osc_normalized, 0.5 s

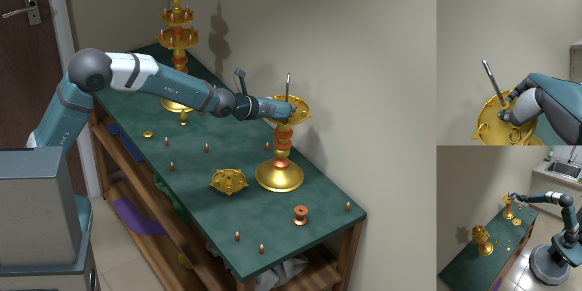R 331 -645 273, 75 -41 -53, -48 -88 0, 10, tips 15 29 124, 16 62 126, 7 45 63. Base. Camera -988 -404 1253, 76 -3 -65, -4 -100 0

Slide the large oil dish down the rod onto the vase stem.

[0.001, -0.003, 0.001, 0.000, 0.000, 0.000, 0.48, -0.006, -0.088, 0.007, -0.004, 0.122, 0.009, 0.000, -0.013, 0.044, 0.000, 0.000, 0.000]
